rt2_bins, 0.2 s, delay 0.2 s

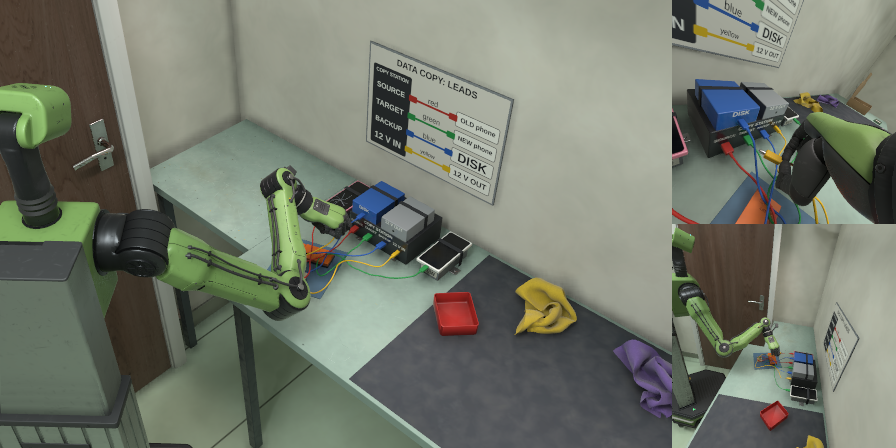R 447 -521 97, 17 -17 -97, -20 -97 13, 0, tips 17 39 106, 19 52 108, 7 45 63, -10 42 56. Base. Camera -938 -543 1305, 76 1 -65, 2 -100 1

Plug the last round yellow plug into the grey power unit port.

0 120 102 124 133 134 98 255 128 128 128 128 128 128 128 128 128 128 128 128 128 128 128
